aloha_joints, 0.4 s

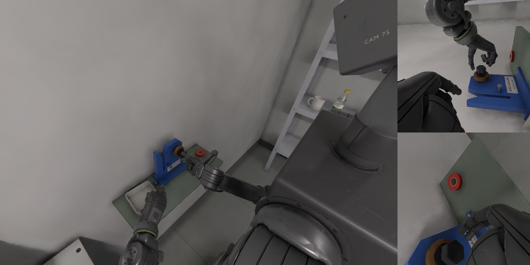R joints -3 -2 -36 111 129 74 17, 487 -82 138, 100 -1 0, -1 -51 -86, 47, tips 13 9 105, 20 68 105, 5 68 105, -8 34 56, -18 33 50. L joints -10 56 -28 121 -18 9 12, 426 144 145, 82 -29 -50, 0 86 -50, 60, tips 13 11 103, 13 -89 104, 5 -36 63, -9 -34 55, -18 -32 50. Torso joints 791. Base. Camera 115 325 715, 48 -62 -62, -75 -66 7
[-0.167, 0.977, -0.494, 2.113, -0.316, 0.150, 0.214, 0.75, 0.013, 0.011, 0.103, 0.013, -0.089, 0.104, 0.005, -0.036, 0.063, -0.009, -0.034, 0.055, -0.018, -0.032, 0.050, -0.052, -0.032, -0.622, 1.945, 2.254, 1.294, 0.300, 0.58, 0.013, 0.009, 0.105, 0.020, 0.068, 0.105, 0.005, 0.068, 0.105, -0.008, 0.034, 0.056, -0.018, 0.033, 0.050, 0.791, 0.000, 0.000, 0.000]

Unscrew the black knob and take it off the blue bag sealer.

[-0.169, 0.977, -0.492, 2.114, -0.316, 0.151, 0.213, 0.75, 0.013, 0.010, 0.103, 0.014, -0.089, 0.104, 0.005, -0.036, 0.063, -0.009, -0.034, 0.056, -0.018, -0.032, 0.050, -0.004, -0.024, -0.619, 1.910, 2.288, 1.302, 0.306, 0.23, 0.013, 0.024, 0.105, 0.020, 0.053, 0.105, 0.005, 0.053, 0.105, -0.009, 0.034, 0.056, -0.017, 0.032, 0.050, 0.791, 0.000, 0.000, 0.000]
